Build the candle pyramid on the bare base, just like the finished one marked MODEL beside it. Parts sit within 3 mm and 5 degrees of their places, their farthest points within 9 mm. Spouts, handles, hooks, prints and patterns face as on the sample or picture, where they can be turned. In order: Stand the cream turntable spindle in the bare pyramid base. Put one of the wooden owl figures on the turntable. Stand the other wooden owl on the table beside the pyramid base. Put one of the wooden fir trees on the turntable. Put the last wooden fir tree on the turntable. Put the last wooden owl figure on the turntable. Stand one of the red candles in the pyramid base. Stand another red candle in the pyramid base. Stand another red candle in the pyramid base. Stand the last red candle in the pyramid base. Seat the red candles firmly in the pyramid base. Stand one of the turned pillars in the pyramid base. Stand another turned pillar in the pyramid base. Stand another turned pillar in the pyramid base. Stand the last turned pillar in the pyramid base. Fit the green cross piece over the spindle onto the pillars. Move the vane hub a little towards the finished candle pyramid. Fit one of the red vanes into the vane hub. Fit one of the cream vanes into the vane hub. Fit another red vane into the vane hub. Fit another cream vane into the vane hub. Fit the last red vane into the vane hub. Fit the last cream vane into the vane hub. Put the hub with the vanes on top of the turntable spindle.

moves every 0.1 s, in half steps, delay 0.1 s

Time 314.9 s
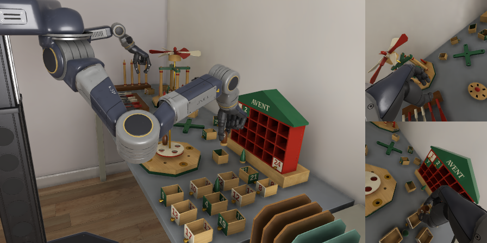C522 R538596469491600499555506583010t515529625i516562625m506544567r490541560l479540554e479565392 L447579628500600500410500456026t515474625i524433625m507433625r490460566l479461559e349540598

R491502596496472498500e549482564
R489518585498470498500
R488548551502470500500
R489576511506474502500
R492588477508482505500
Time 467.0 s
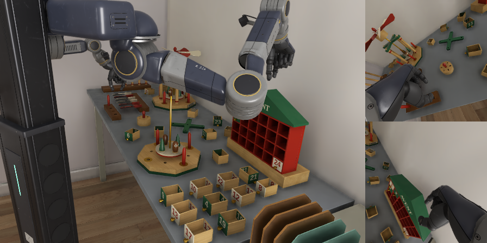C522 R577550489500600500557500582022t515521624i515573626m507543574r490540566l479539559e538546411 L419597601496600495418493442017t514475624i515430625m507456574r490460566l479461559e331549551

L441526584498480504500e513506511
L441526584498480504500e517504515
L441528584498482504500e523504520
L443528586498482502500e528508522
L447528586500484500500e534508527
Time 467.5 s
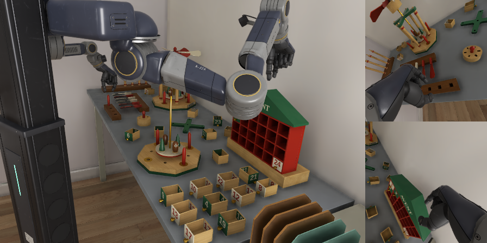C522 R577550489500600500557500582022t515521624i515573626m507543574r490540566l479539559e538546411 L403605624493599490431488429017t514475624i515430625m507456574r490460566l479461559e334551554

L461530585508494497500
L480530581515504493500
L496524558517508493500
L505514535515508493500
L505504514
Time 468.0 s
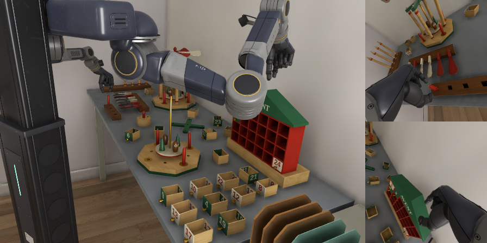C522 R577550489500600500557500582022t515521624i515573626m507543574r490540566l479539559e538546411 L395613646498600496433496426017t514475624i515430625m507456574r490460566l479461559e344556560

hold
hold
hold
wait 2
L502498498
L502496496
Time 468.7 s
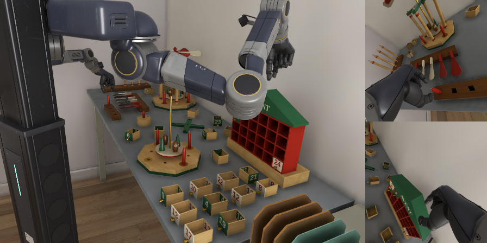C522 R577550489500600500557500582022t515521624i515573626m507543574r490540566l479539559e538546411 L395614649500600500431499427017t514475624i515430625m507456574r490460566l479461559e346557560

hold
hold
hold
L498516498502502500500t500498500i500502500
L498532498t501494499i501506499m500500499r500500499l500500499
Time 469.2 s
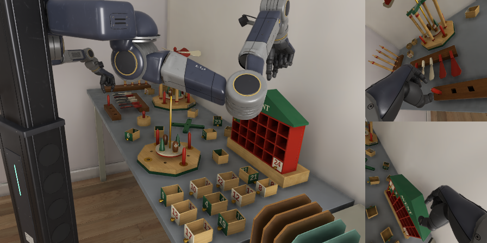C522 R577550489500600500557500582022t515521624i515573626m507543574r490540566l479539559e538546411 L396614648500600500431500427017t514475624i515430625m507456574r490460566l479461559e345557560

L498536500t500499500i500501500m500500501r499500500l500500501
L498534500t501495499i501505499m499500500r500500499l501500500
L498530498t500501500i499500500m500500501r500500501l500500501
L498524498t500498500i500503500r501500500l500500499e508506503
L500514498i499500501r500500501l500500501
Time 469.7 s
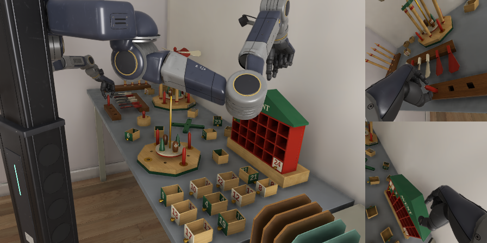C522 R577550489500600500557500582022t515521624i515573626m507543574r490540566l479539559e538546411 L395623649499600500431500428010t515471624i516435625m506456574r490460566l479461559e348562560

L500504498t500497501i500503501
Lt500497500i500504500
Lt500496500i501506500
Lt500495500i501506500l500500499
Li501505500
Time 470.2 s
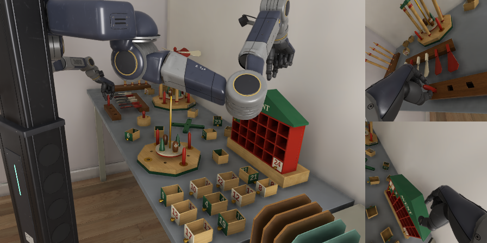C522 R577550489500600500557500582022t515521624i515573626m507543574r490540566l479539559e538546411 L395625648499600500431500428005t515467624i516439626m507456574r490460567l479461560e348562560

Lt500501500
Lt500496498i500506498m500500499r500500499
Lt501491497i501509497m500500497r500500497l501500498
Lt501487496i501511496
L498496498t501486495i502512495m500500497r500500497l501500497
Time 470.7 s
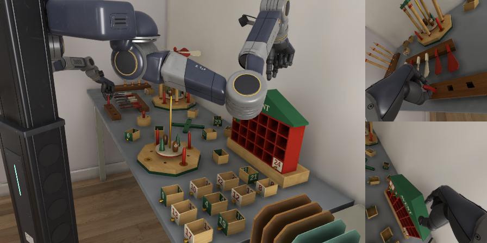C522 R577550489500600500557500582022t515521624i515573626m507543574r490540566l479539559e538546411 L395625648499600501431500428002t515467624i516443626m507456572r490460565l479461558e348562560

L498480498t502483494i503516493m500500497r500500497
L498464498t502483494m500500497r500500497l500500498
L500460498t502482494i503517493m500500497r500500497l500500498
L500464498m500500497r500500497l500499498
L500478498m500500497l500499498
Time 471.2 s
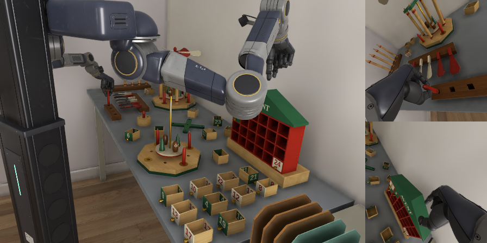C522 R577550489500600500557500582022t515521624i515573626m507543574r490540566l479539559e538546411 L395618648499600501431500428001t515465624i516443625m507456568r490460560l479461555e346560560

L498492498m500500497r500499497l500499498
hold
Lt503482494m500500497l500499498
L502498494500502498500m500499498r499499499
L510492475500510500500
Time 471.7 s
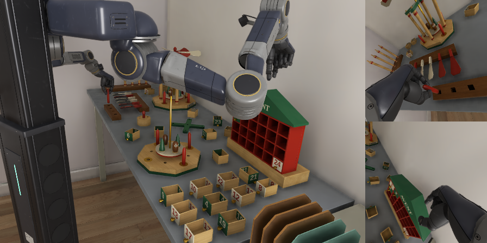C522 R577550489500600500557500582022t515521624i515573626m507543574r490540566l479539559e538546411 L395616648500600501431500428001t515465624i516443625m507456564r490459557l478459552e346559560

L522484450500518500500e477498486
L532478426500526500500r500499499e468498477
L541474411500534500500e468500475
L543476405500536500500e472504476
L546480403500536498500e478506478
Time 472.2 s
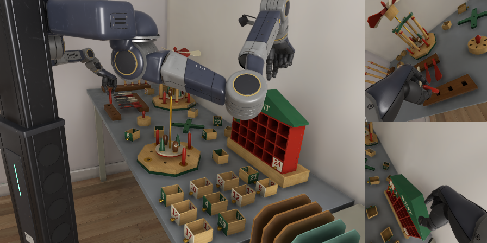C522 R577550489500600500557500582022t515521624i515573626m507543574r490540566l479539559e538546411 L404611631500600501416500446001t515465624i516443625m507455563r490458556l478459551e339559555

L546486403498538498500
L546492403498538500500
L546496401500538500500e493510487
L544498401500538500500e495506492
L546498403498538500500e500508496
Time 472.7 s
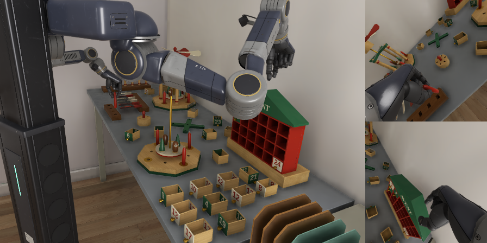C522 R577550489500600500557500582022t515521624i515573626m507543574r490540566l479539559e538546411 L417609604500600502402501478001t515465624i516443625m507455563r490458556l478459551e334561549

L546498403498538500500e502508498
L546498403500538498500e508508503
L544498403500536498500e510508505
L544498403500536500500e515506511
L546500403500538500500e523504520
